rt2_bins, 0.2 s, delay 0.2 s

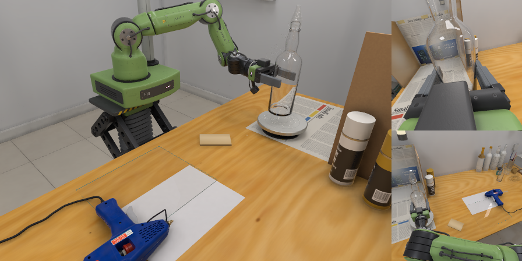R 535 270 204, 100 -10 -2, -10 -100 0, 83. Camera 941 -604 543, -59 63 -51, 73 68 0

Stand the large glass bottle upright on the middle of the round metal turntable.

0 128 131 116 128 128 128 58
